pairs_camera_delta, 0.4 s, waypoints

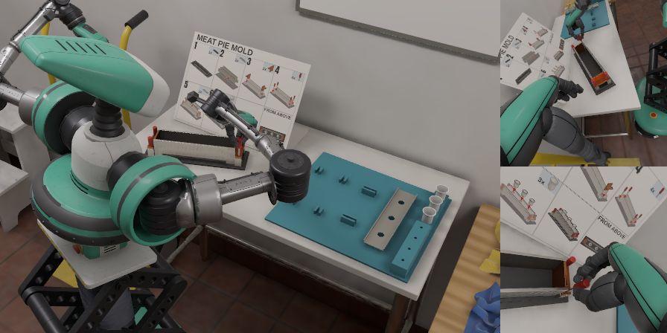R -34 -75 1698, 2 77 64, 62 -52 59, 6, tips 15 35 124, 24 53 125, 7 57 125, -10 42 59, -22 40 54. L -472 -293 1744, -7 90 43, -98 -15 15, 96, tips 15 12 123, 21 -106 124, 4 -106 125, -13 -107 122, -28 -104 102. Base. Camera 1105, 2 -78 -63

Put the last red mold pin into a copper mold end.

R: position x=+0 y=+6 z=+4 grip=-6 thumb thumb_x=+0 thumb_y=+6 thumb_z=-2 index index_x=+0 index_y=-1 index_z=-1 middle middle_x=+0 middle_y=-4 middle_z=-1 ring ring_x=+0 ring_y=+0 ring_z=+0 little little_x=+0 little_y=+0 little_z=+0 | L: position x=+0 y=+0 z=+0 | base forward=+0 left=+0 turn_left=+0.0
